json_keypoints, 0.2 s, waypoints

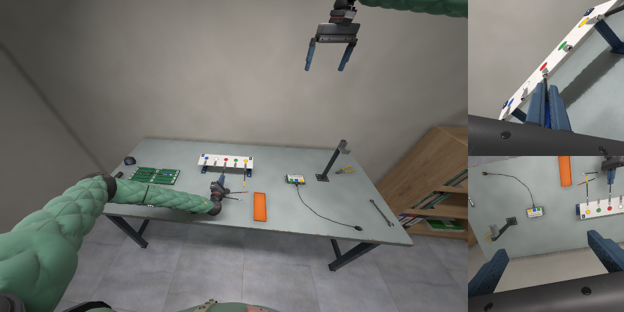R 800 -298 741, 0 0 -100, 0 100 0, 110. L 791 103 120, 99 -14 4, -3 -49 -87, 5. Camera 150 2 881, 74 3 -67, 4 -100 0
{"right": {"points": [800.2, -297.9, 861.4, 799.9, -362.9, 741.4, 800.0, -232.9, 741.4]}, "left": {"points": [672.8, 120.0, 115.1, 791.1, 97.0, 108.9, 791.9, 109.3, 131.1]}}

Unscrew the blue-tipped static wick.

{"right": {"points": [799.4, -298.2, 861.6, 799.2, -363.3, 741.7, 799.4, -233.3, 741.6]}, "left": {"points": [673.3, 116.1, 111.6, 791.7, 94.6, 114.6, 792.8, 111.6, 125.8]}}
